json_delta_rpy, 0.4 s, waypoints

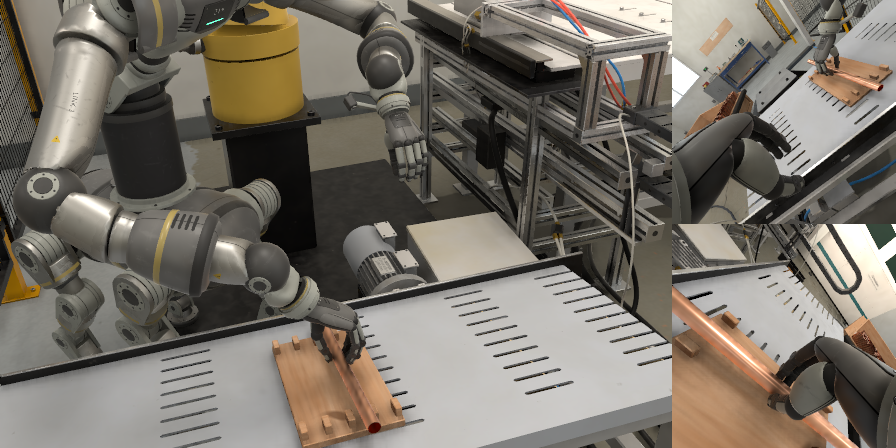R 683 -277 75, 9 -10 -99, 68 73 -1, 14, tips 12 25 104, 17 51 105, 4 52 105, -11 52 102, -23 47 92. L 620 91 209, 9 -9 -99, -70 70 -13, 30, tips 13 -18 105, 17 -61 105, 3 -61 105, -10 -61 102, -23 -63 91. Camera 1093 -914 749, -46 73 -50, 87 50 -6

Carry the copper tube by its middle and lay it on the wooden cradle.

{"right": {"position": {"x": 4.1, "y": -0.4, "z": -15.2}, "rotation": {"roll": 0.2, "pitch": -0.3, "yaw": -0.8}, "grip": 0.00, "thumb": {"thumb_x": -0.2, "thumb_y": 16.1, "thumb_z": -5.0}, "index": {"index_x": -0.4, "index_y": -10.7, "index_z": -3.7}, "middle": {"middle_x": 0.1, "middle_y": -3.3, "middle_z": -1.2}, "ring": {"ring_x": 0.6, "ring_y": -2.7, "ring_z": -0.9}, "little": {"little_x": 0.1, "little_y": -0.1, "little_z": 0.0}}, "left": {"position": {"x": -0.1, "y": 0.0, "z": 0.0}, "thumb": {"thumb_x": -0.2, "thumb_y": 0.4, "thumb_z": 0.1}, "index": {"index_x": 0.0, "index_y": 0.1, "index_z": 0.0}, "middle": {"middle_x": 0.1, "middle_y": 0.4, "middle_z": 0.0}, "little": {"little_x": -0.3, "little_y": 0.5, "little_z": 0.0}}}
